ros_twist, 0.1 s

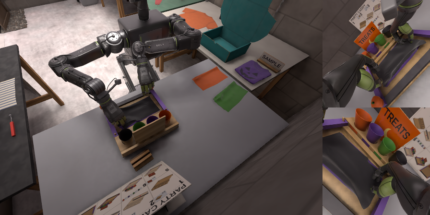R 434 -393 35, -12 0 -99, 97 21 -12, 18, tips 15 31 124, 23 63 126, 6 63 125, -10 40 66, -22 39 60. L 381 -206 98, 14 0 -99, -95 29 -13, 23, tips 15 -28 124, 23 -65 125, 6 -66 125, -10 -40 66, -21 -39 59. Base. Camera 874 -416 725, -47 30 -83, 53 85 1

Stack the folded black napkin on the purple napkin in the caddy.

right_twist: {linear: {x: 0.019, y: 0.012, z: -0.007}, angular: {x: 0.00, y: 0.00, z: 0.00}}
right_gripper: {position: 0.018}
right_thumb: {thumb_x: 0.000, thumb_y: 0.000, thumb_z: 0.000}
right_index: {index_x: 0.000, index_y: 0.000, index_z: 0.000}
right_middle: {middle_x: 0.000, middle_y: 0.000, middle_z: 0.000}
right_ring: {ring_x: 0.000, ring_y: 0.000, ring_z: 0.000}
right_little: {little_x: 0.000, little_y: 0.000, little_z: 0.000}
left_twist: {linear: {x: 0.000, y: 0.000, z: 0.000}, angular: {x: 0.00, y: 0.00, z: 0.00}}
left_gripper: {position: 0.022}
left_thumb: {thumb_x: 0.000, thumb_y: 0.000, thumb_z: 0.000}
left_index: {index_x: 0.000, index_y: 0.000, index_z: 0.000}
left_middle: {middle_x: 0.000, middle_y: 0.000, middle_z: 0.000}
left_ring: {ring_x: 0.000, ring_y: 0.000, ring_z: 0.000}
left_little: {little_x: 0.000, little_y: 0.000, little_z: 0.000}
cmd_vel: {linear: {x: 0.000, y: 0.000}, angular: {z: 0.00}}
